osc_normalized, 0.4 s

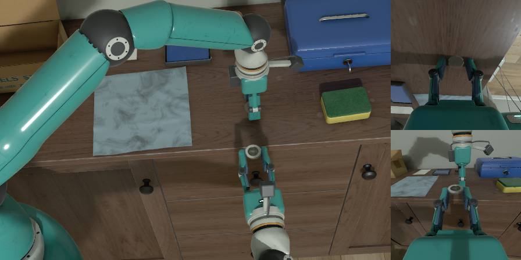R 540 316 65, -8 100 0, 100 8 0, 30. L 550 481 14, 0 0 -100, 9 -100 0, 45. Camera 494 -264 1080, -6 54 -84, 100 -3 -9

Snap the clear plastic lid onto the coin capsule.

[0.000, 0.000, 0.000, 0.000, 0.000, 0.000, 0.56, 0.000, 0.000, 0.000, 0.000, 0.000, 0.000, 0.45]
